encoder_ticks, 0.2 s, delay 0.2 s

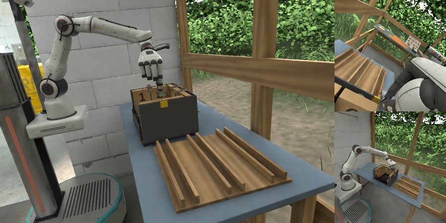R joints 19 23 88 -75 77 77, 608 -377 276, 0 -22 -98, -10 -97 21, 0, tips 21 57 176, 23 76 178, 9 64 89, -14 61 79, -31 60 72. Torso joints 470. Base. Camera 416 -1316 475, 21 92 -32, 96 -26 -11
2269,2307,3049,1189,2926,2923,0,21,57,176,23,76,178,9,64,89,-14,61,79,-31,60,72,470,0,0,2048

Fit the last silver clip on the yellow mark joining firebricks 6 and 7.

2262,2318,3048,1171,2939,2942,0,28,91,162,30,43,162,9,64,89,-14,62,79,-31,59,72,470,0,0,2048
